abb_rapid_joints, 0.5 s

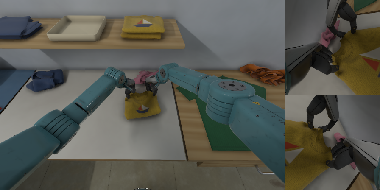R joints 74 1 -94 28 90 -38 -11, 635 -54 35, -8 -6 -100, 80 59 -10, 21, tips 15 29 124, 21 65 125, 4 65 126. L joints 53 3 -41 53 25 -59 10, 615 71 36, -9 3 -100, -93 35 9, 20, tips 15 -29 124, 21 -64 125, 4 -65 125. Torso joints 353. Base. Head 0 50. Camera 130 0 605, 65 0 -76, 0 -100 0
T_ROB_R: MoveAbsJ [74.1,0.9,-94.4,27.9,89.7,-38.0,-10.8], vmax, fine, tool0;
T_ROB_R: g_MoveTo 21.1;
T_ROB_R: Set_thumb [14.9,28.5,124.2];
T_ROB_R: Set_index [20.9,64.5,125.2];
T_ROB_R: Set_middle [4.4,64.8,125.5];
T_ROB_L: MoveAbsJ [52.5,3.1,-41.1,52.6,25.2,-59.4,10.4], vmax, fine, tool0;
T_ROB_L: g_MoveTo 20.4;
T_ROB_L: Set_thumb [15.3,-29.1,124.2];
T_ROB_L: Set_index [21.2,-64.3,124.9];
T_ROB_L: Set_middle [4.1,-64.6,124.9];
Set_torso [352.5];
Set_base [0.0,0.0,0.0];
Set_head [0.0,49.7];

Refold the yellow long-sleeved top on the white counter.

T_ROB_R: MoveAbsJ [73.5,5.7,-92.9,35.1,88.8,-31.3,-11.4], vmax, fine, tool0;
T_ROB_R: g_MoveTo 20.6;
T_ROB_R: Set_thumb [15.0,29.5,124.3];
T_ROB_R: Set_index [21.2,65.0,125.4];
T_ROB_R: Set_middle [4.4,65.2,125.6];
T_ROB_L: MoveAbsJ [50.1,5.5,-40.4,57.2,25.0,-53.7,9.0], vmax, fine, tool0;
T_ROB_L: g_MoveTo 20.2;
T_ROB_L: Set_thumb [15.3,-28.7,123.9];
T_ROB_L: Set_index [21.4,-64.7,124.9];
T_ROB_L: Set_middle [4.2,-65.0,125.0];
Set_base [0.1,0.1,0.0];
Set_head [-0.1,49.5];
